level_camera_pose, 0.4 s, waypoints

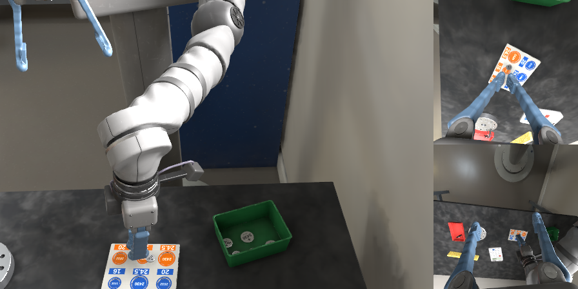R -259 377 616, 0 100 0, 95 0 32, 124. L -138 622 395, -12 99 -3, 29 0 -96, 5. Camera 1485, 0 69 72, 100 0 0
R435594404500600500595500532124 L465655349488599497529500404005

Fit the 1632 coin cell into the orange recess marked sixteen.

L467657349488599497528500404016
